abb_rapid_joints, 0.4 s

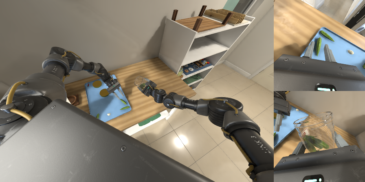R joints 68 -1 -116 73 16 -21 -135, 584 208 150, 50 80 -32, 78 -26 57, 82. L joints 76 52 -125 77 -30 50 -163, 440 341 64, -22 -74 -64, -96 29 0, 34. Torso joints 881. Base. Head 26 53. Camera 118 33 718, 54 26 -80, 43 -90 0
T_ROB_R: MoveAbsJ [67.7,-0.9,-116.3,73.4,15.7,-20.9,-135.5], vmax, fine, tool0;
T_ROB_R: g_MoveTo 81.6;
T_ROB_L: MoveAbsJ [76.5,52.4,-125.0,77.0,-30.2,50.0,-162.8], vmax, fine, tool0;
T_ROB_L: g_MoveTo 33.7;
Set_torso [881.5];
Set_base [0.0,0.0,0.0];
Set_head [25.7,53.5];

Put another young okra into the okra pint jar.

T_ROB_R: MoveAbsJ [67.7,-0.9,-116.3,73.5,15.8,-21.0,-135.5], vmax, fine, tool0;
T_ROB_R: g_MoveTo 70.1;
T_ROB_L: MoveAbsJ [75.6,51.9,-124.8,76.4,-29.6,49.6,-162.7], vmax, fine, tool0;
